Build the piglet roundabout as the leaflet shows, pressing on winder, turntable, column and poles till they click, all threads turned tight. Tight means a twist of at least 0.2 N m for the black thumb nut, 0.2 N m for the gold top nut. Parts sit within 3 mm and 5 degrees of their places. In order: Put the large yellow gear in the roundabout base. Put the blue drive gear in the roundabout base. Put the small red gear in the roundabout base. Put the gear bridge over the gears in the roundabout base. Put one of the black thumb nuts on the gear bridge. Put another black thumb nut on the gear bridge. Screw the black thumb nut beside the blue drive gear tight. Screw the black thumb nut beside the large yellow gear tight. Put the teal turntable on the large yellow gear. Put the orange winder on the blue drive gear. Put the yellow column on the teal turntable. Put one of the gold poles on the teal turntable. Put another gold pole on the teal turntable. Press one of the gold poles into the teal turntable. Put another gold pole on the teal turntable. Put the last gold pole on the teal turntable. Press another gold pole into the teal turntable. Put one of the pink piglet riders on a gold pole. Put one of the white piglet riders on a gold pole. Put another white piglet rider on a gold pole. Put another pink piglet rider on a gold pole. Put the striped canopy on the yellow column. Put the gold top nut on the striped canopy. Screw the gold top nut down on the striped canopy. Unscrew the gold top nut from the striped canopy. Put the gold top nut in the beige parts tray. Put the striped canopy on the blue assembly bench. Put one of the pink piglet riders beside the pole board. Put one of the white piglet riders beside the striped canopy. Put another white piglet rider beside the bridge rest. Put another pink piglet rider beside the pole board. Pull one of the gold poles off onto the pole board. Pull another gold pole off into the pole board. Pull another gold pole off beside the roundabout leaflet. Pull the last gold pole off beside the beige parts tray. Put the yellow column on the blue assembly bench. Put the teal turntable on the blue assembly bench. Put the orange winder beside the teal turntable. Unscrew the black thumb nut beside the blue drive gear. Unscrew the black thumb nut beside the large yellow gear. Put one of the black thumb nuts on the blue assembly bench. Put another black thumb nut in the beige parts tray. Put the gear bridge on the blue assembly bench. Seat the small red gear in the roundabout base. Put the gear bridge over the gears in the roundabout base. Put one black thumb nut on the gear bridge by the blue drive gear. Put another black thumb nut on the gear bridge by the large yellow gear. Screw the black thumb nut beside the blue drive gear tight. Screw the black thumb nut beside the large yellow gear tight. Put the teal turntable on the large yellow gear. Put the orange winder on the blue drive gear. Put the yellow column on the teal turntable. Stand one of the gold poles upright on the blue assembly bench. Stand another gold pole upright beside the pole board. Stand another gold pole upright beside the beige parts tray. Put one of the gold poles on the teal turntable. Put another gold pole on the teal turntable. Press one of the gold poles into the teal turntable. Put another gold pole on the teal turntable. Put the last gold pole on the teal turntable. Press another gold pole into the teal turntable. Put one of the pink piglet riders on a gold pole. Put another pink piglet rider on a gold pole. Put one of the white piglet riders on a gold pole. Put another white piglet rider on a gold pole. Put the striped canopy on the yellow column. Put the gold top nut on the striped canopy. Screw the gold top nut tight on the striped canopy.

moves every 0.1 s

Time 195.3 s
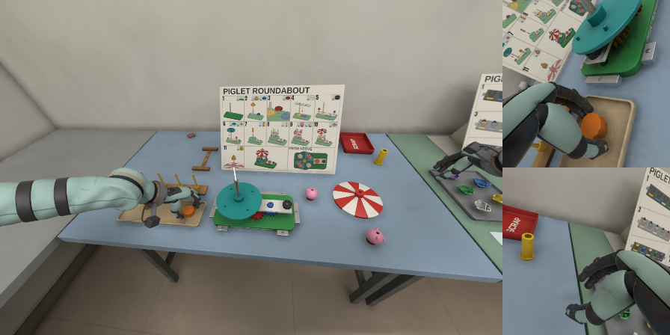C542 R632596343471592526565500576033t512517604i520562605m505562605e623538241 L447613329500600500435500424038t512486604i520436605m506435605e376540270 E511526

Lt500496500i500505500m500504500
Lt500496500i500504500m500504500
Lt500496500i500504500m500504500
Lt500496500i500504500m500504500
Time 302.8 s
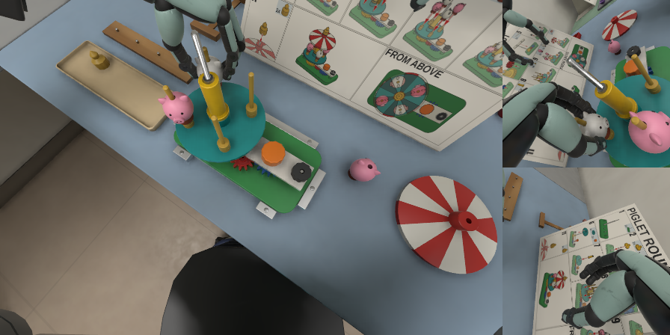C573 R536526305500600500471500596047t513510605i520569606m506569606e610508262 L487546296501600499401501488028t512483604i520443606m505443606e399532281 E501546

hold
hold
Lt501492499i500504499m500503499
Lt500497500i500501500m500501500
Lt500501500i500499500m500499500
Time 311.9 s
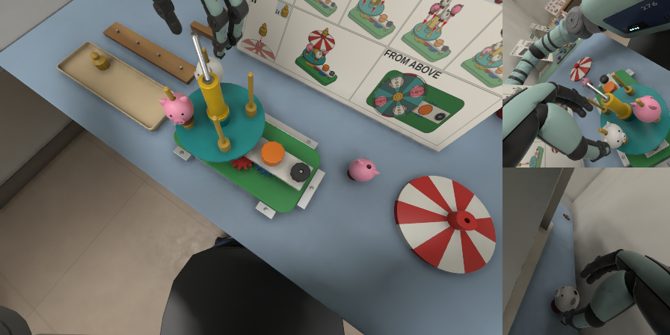C573 R585559346480594527444466575050t513508605i520570606m506571606e626529246 L486534296500600500412501547047t513491604i521432606m506431605e409527286 E501546

R495517505
R496514504
R496509502
R498503500
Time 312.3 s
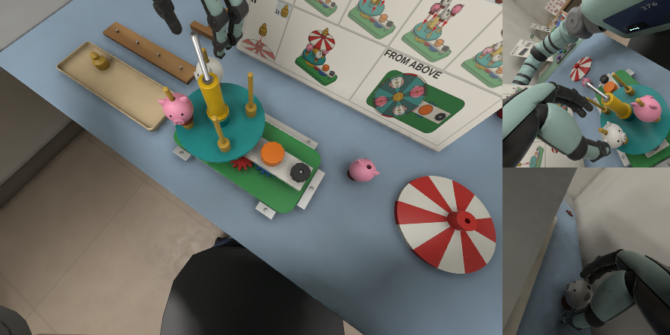C573 R584565348480594527444466575050t513508605i520570606m506571606e625532248 L486534296500600500412501547047t513491604i521432606m506431605e409527286 E501546

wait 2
Rt500503500i500498500m500497500
Rt500505500i500495500m500495500
Rm500495500
Rt500505500i500495500m500494500
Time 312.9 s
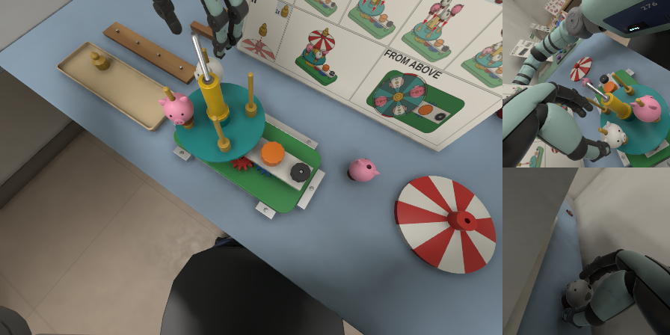C573 R584565348480594527444466575043t513511605i520567606m506567606e625532248 L486534296500600500412501547047t513491604i521432606m506431605e409527286 E501546

Ri500495500m500494500
Rt500504500i500494500m500494500
Rt499504500i500494500m500494500
Rt499504500i500494500m500494500
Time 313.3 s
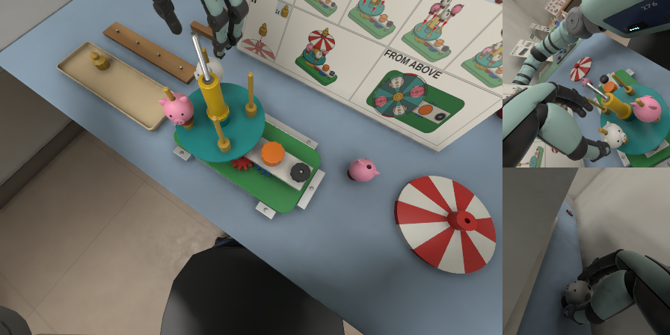C573 R584565348480594527444466575033t513515605i520560606m506560606e625532248 L486534296500600500412501547047t513491604i521432606m506431605e409527286 E501546

Rt499500500i500494500m500499500
R499499499t500501499i499498499m500498499
Rt501507499i499498499m499496498
Rt501512498i499498499m499495498
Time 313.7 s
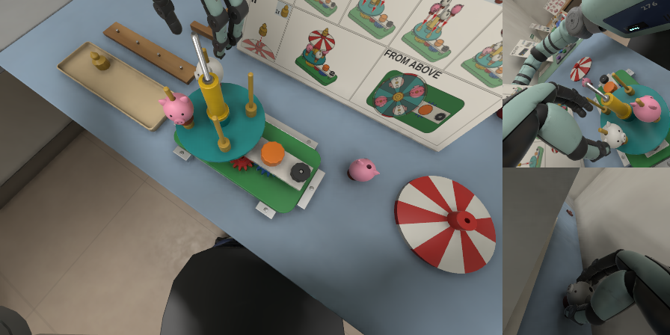C573 R584565348480594527444466575030t513515604i520557605m506558605e625532248 L486534296500600500412501547047t513491604i521432606m506431605e409527286 E501546

R499497499
R499492498t500509499i500497500m500495499
R499487498
R499490499i500496499
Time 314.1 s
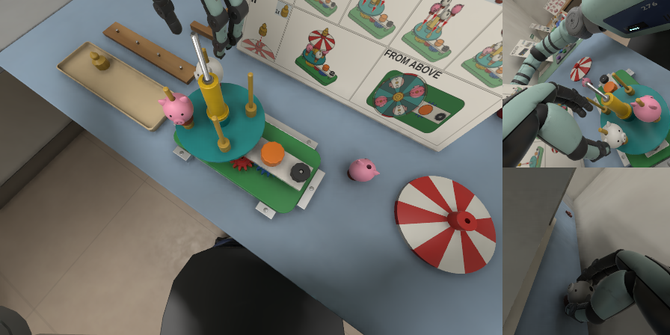C573 R583563348480594527444466575028t513517605i520557606m505558606e625531248 L486534296500600500412501547047t513491604i521432606m506431605e409527286 E501546

hold
hold
R508488491501498500500 L496494501500492500500
R517476482502497500500 L493489502500485500500
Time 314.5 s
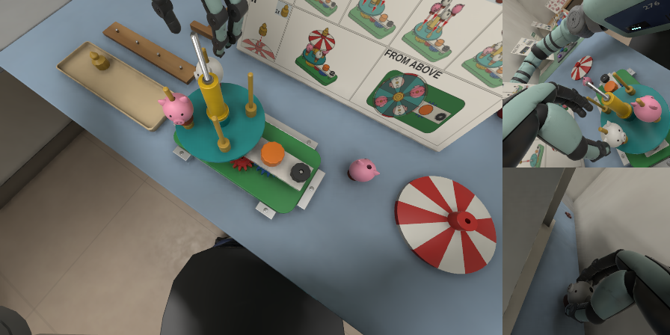C573 R585561347479594528443466575028t513517605i520556605m505558606e626530247 L485533296500600500410500544047t513491605i520432606m506431605e408526285 E501546

R499498498500500500500 L499499498500500500500
R500499500 L499500501
hold
hold
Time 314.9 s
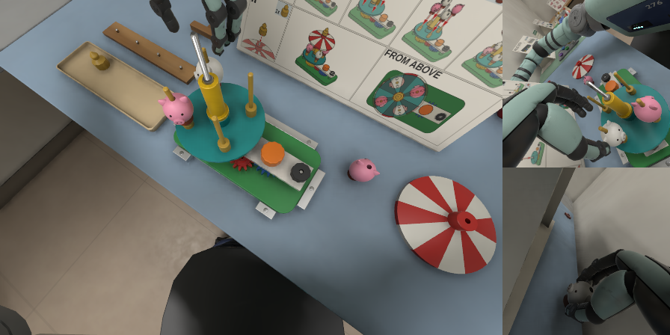C573 R585561347479594528443466575028t513517605i520556605m505558606e626530247 L485533297500600500410500544047t513491605i521432606m506431605e408526285 E501546

hold
R502495497
R506491495501499499500
R507489494501499498500
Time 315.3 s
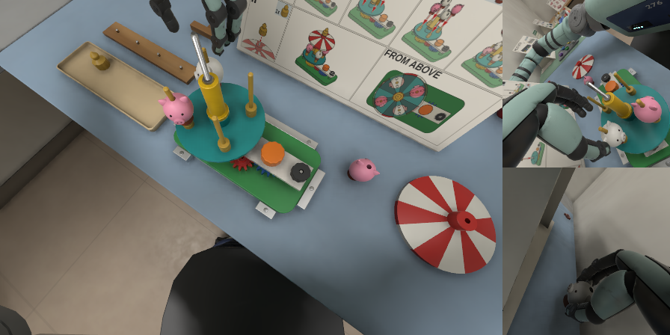C573 R586559346480594528442465574028t513517605i520556605m505558606e626530246 L485533297500600500410500544047t513491605i520432606m506431605e408526286 E501546

R507489494
R508488494501500499500
R509489493501500498500
R510489491501500497500
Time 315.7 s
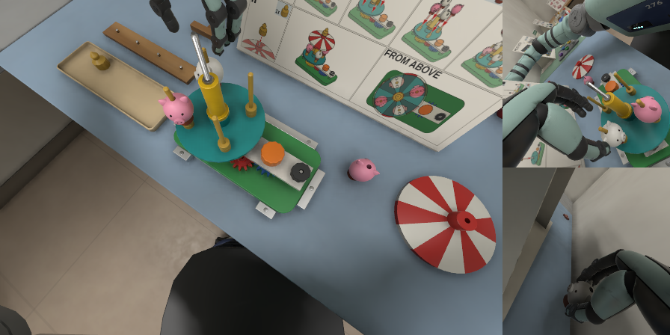C573 R590555344482594529441466574028t513517605i520556605m505558606e627527243 L485533297500600500410500544047t513491604i520432606m506431605e408526286 E501546

R511488490502500497500
R512487490502500497500
R512488489502500497500
R512488488501500496500
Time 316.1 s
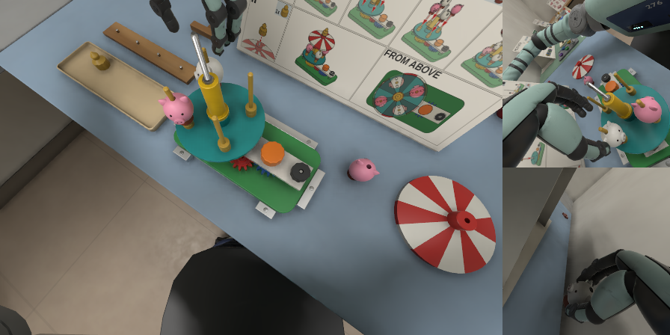C573 R596550340486594532440467573028t513517605i520556605m505558606e628523238 L485533297500600500410500544047t513491604i520432606m506431605e408526286 E501546

R513486487501500496500
R513484486501500497500
R513483485501501498500
R513482485500501498500
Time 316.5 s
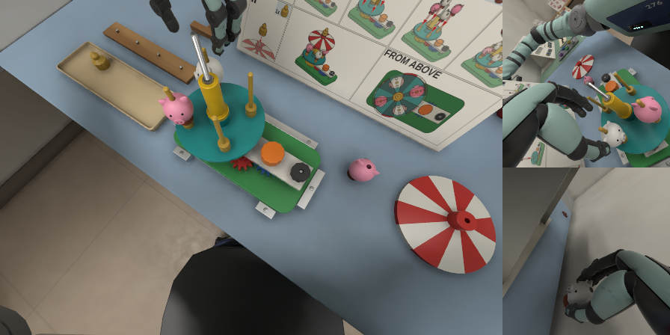C573 R602544334491594534439468573028t513517605i520556605m505558606e629518231 L485533297500600500410500544047t513491605i521432606m506431605e408526286 E501546

R513481484500501497500
R512478484500501497500
R511475484499501498500
R511475484499502498500t499509498i499498500
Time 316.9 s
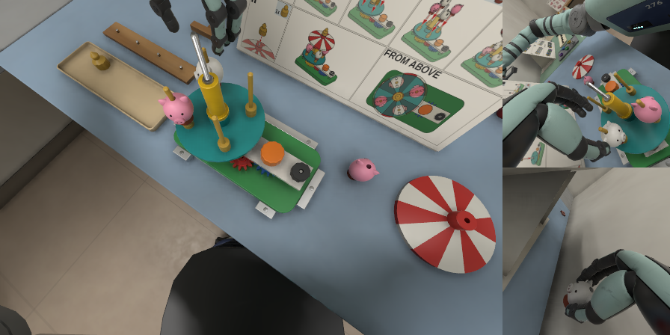C573 R608535328495594533439471574028t513517605i520556605m505558606e628513225 L485533297500600500410500544047t513491605i520432606m506431605e408526286 E501546

R509478486499502498500
R505486491
hold
hold
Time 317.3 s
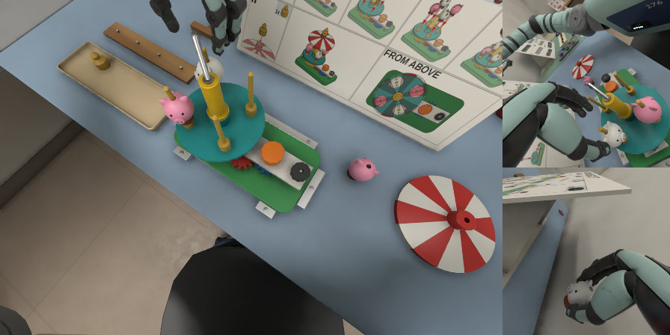C573 R611530324497595532440472575028t512517604i520557605m505558606e628511222 L485533297500600500410500544047t513491604i521432606m506431605e408527286 E501546

hold
R499489499 L497495499500495500500
R499480498 L495492500500490500500
R499473498 L493490501501487500500
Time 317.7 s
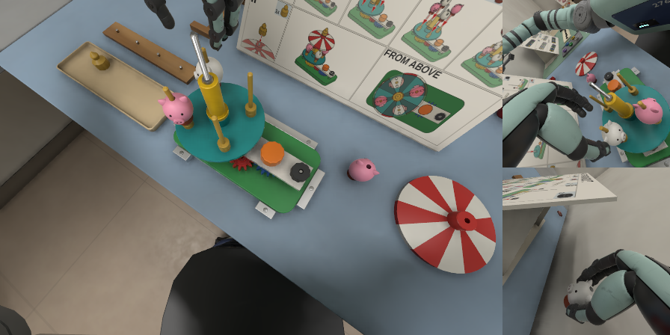C573 R611526324497595532440472575028t512517604i520557605m505558606e628511223 L484532297500600499407500537047t513491604i521432606m506431605e406525285 E501546

R498468499 L492489501501485500500
R498462499500500499500 L492488502500484500500
R497458498 L492488502500484500500
R493456497499500499500e492505537 L492488502500483499500
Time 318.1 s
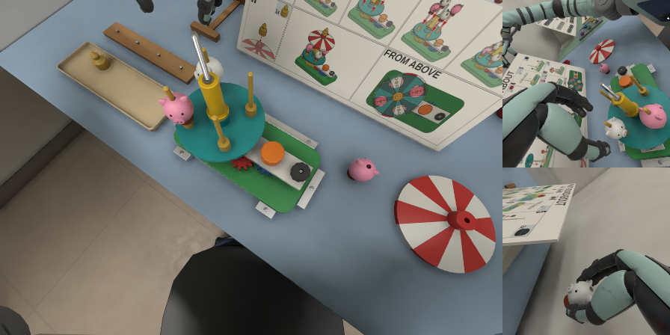C573 R610510324497595532440473575028t512517604i520557605m505558606e628515233 L481527298500600500401500514047t513491605i520432606m506431605e401521281 E501546

R489456496498499498500e487496538 L491488502500483499500
R485457494498499498500 L491488502500483500500
R480460492497499498500 L491488502500483500500
R473467490497499497500 L492488502500483500500
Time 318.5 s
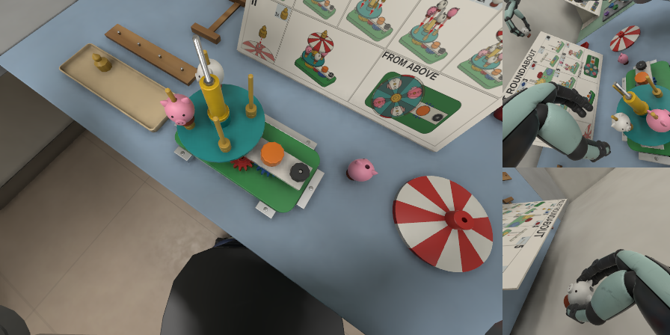C573 R605493322499596528438477575028t512517604i520557605m505558606e621512248 L478523300500600500401500487047t513491605i520432606m506431605e396517277 E501546

R465476487498499497500 L492488502500482500500
R461486484498499498500 L492487501501482500500
R460493483498499498500 L492487501501483500500
R459497483498499498500 L492488502500483500500
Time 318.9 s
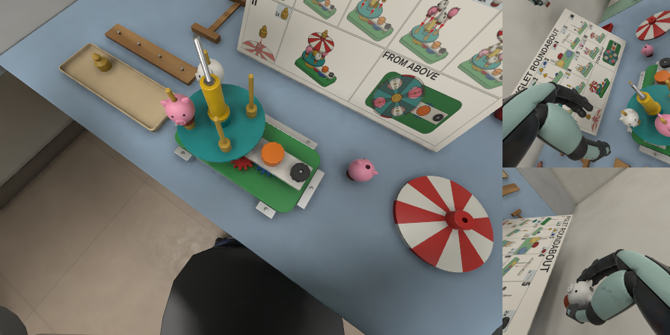C573 R589486316503597525436482575028t512517604i520557605m505558606e618507251 L475518301500600500408500461047t513491605i520432606m506431605e394512273 E501546

R458499484497499499500 L492488502500483500500
R458498484497498499500 L492488502500484500500
R458499484498498498500 L493489502500485500500
R459504484498499498500 L494490501501487500500
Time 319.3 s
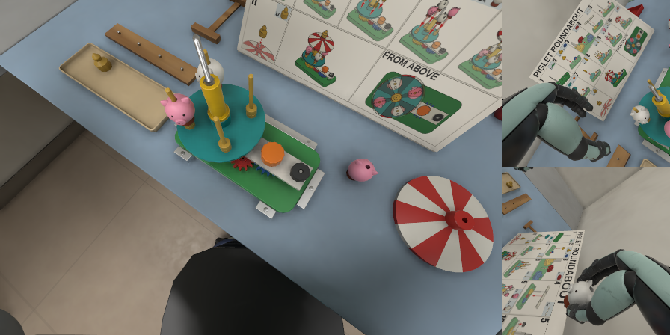C573 R571487309506597522435487575028t512517604i520557605m505558606e616504253 L472514303500600500421500439047t513491605i520432606m506431605e392507269 E501546

R460509484497499499500 L495492500501489500500
R465518486497498499500 L497495500500493500500
R471527488496498498500
R479534491496498498500 L500498499
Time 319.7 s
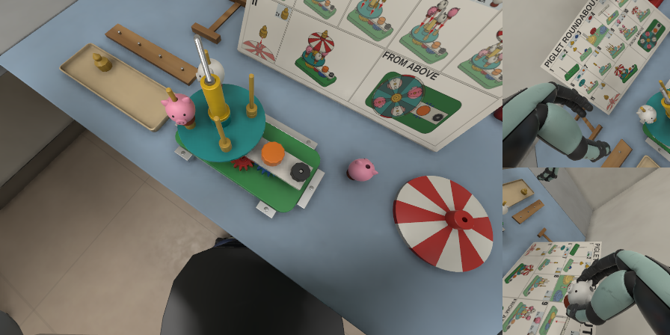C573 R555495303509598518433493574028t512517604i520557605m505558606e614504255 L470512303500600500428500431047t513491604i520432606m506431605e392505268 E501546

R486538494497499499500
R493541496498499499500
R496540497498499498500
R497537498497499498500t501508499i500497499
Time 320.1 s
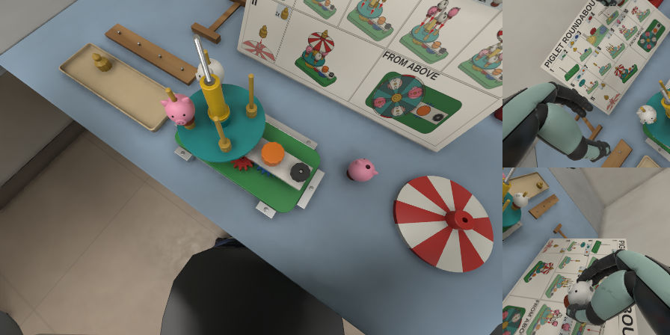C573 R551513302511598515432497573028t512517604i520557605m505558606e618510253 L470512303500600500428500431047t513491605i520432606m506431605e392505268 E501546

R497532498498499499500
R497526498499499499500
R498519499499499499500
R499510499
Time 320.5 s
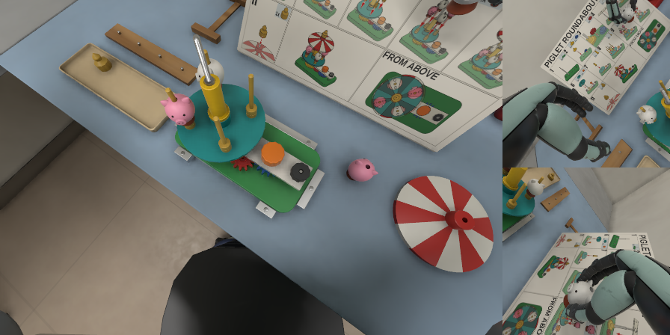C573 R550526301513598512431500572028t512517605i520556605m505558606e621514251 L470512303500600500428500431047t513491605i520432606m506431605e392505268 E501546

hold
hold
hold
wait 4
B498500497
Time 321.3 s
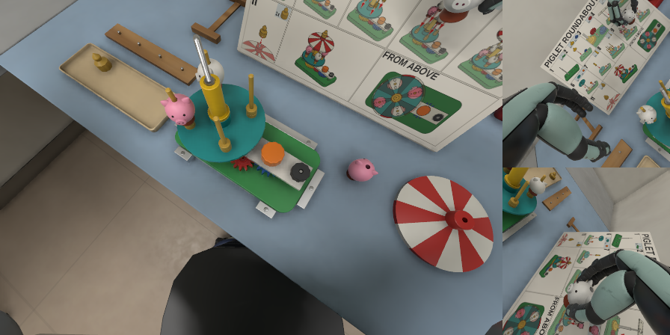C573 R550527301513598512431500572028t512517605i520556605m505558606e621515251 L470512303500600500428500431047t513491605i520432606m506431605e392505268 E501546

B494501488
L501498498 B488503475
B482505463
B476506452
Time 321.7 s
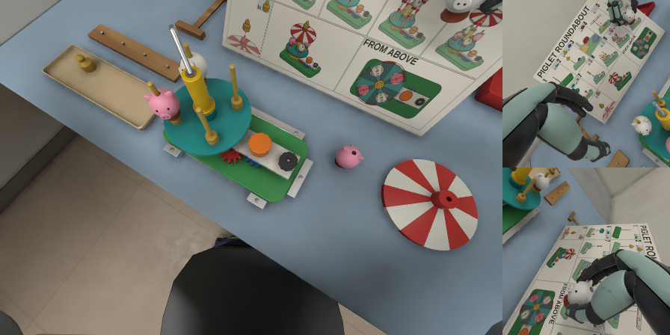C573 R550527301513598512431500572028t512517605i520556605m505558606e621514250 L470512303500600500428500431047t513491605i520432606m506431605e392505267 E501546

B472508443
L500498498 B469509435
B466510429
B464510427
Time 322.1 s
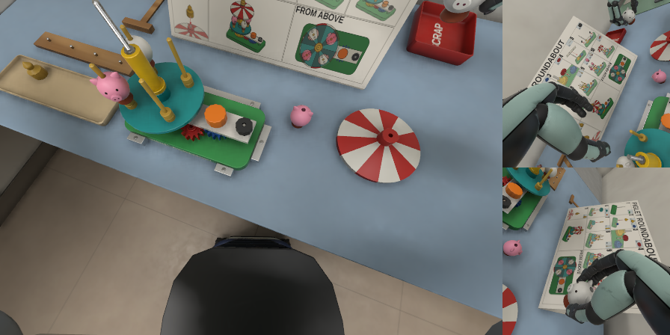C573 R550527301513598512431500572028t512517605i520556605m505558606e621514251 L470512303500600500428500431047t513491605i520432606m506431605e392505267 E501546

B464510426
B465510428
B467509432
B470508439
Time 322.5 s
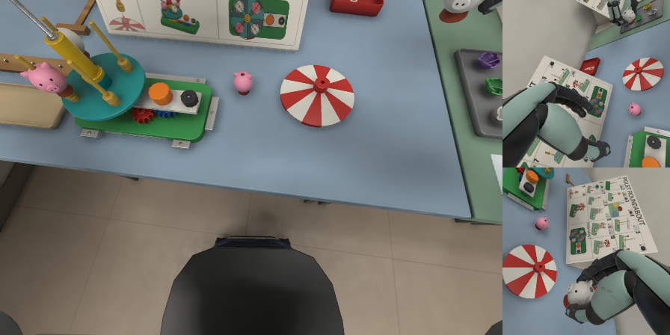C573 R550527301513598512431500572028t512517605i520556605m505558606e621515251 L470512303500600500428500431047t513491605i520432606m506431605e392505268 E501546

B474507448
B479506458
B485504469
B492502482
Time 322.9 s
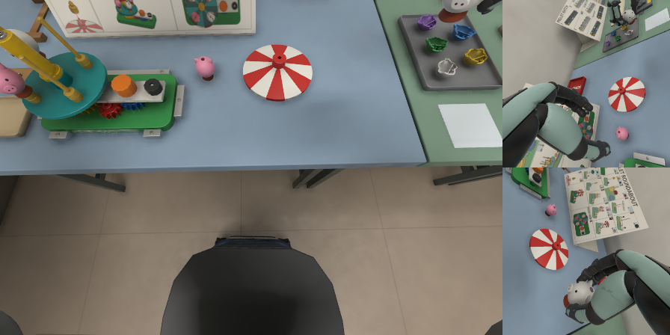C573 R550527302513598512431500572028t512517605i520556605m505558606e621515252 L470512304500600500428500431047t513491605i520432606m506431605e392505269 E501546

hold
hold
hold
R499497497500500500500
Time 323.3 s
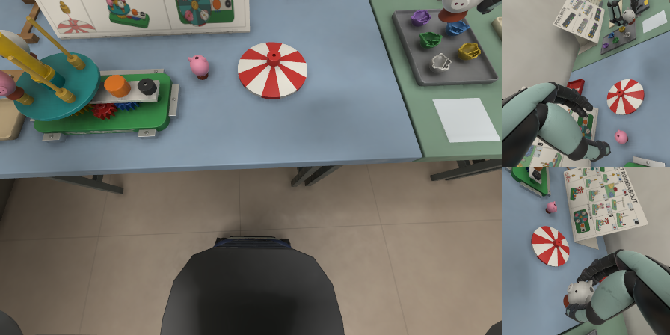C573 R550527301513598512431500572028t512517605i520556605m505558606e621515251 L470512304500600500428500431047t513491604i520432606m506431605e393505268 E501546

R500497497
hold
hold
hold
